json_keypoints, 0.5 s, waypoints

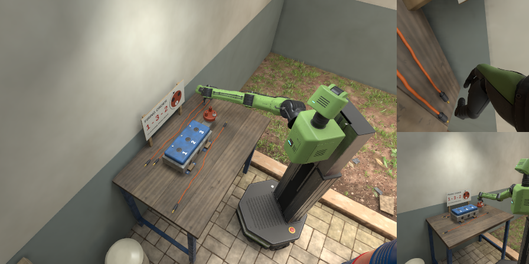R 397 -751 76, -47 -44 -76, 67 -74 1, 17, tips 17 25 106, 17 69 108, 6 43 74, -10 40 66. Base. Camera 766 610 1389, -15 -60 -78, -97 22 1
{"arm": {"points": [453.7, -698.0, 167.3, 385.0, -737.6, 75.4, 409.7, -764.7, 76.0], "thumb": [16.9, 24.5, 106.1], "index": [17.3, 69.0, 108.0], "middle": [6.0, 43.4, 74.3], "ring": [-9.9, 40.3, 66.1]}, "base": [0.0, 0.0, 0.000]}

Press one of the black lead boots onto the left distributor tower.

{"arm": {"points": [440.5, -712.2, 122.1, 373.7, -752.1, 28.9, 399.5, -778.1, 28.7], "thumb": [16.9, 24.4, 106.2], "index": [17.2, 68.3, 107.7], "middle": [6.0, 43.7, 74.8], "ring": [-9.9, 40.3, 65.4]}}
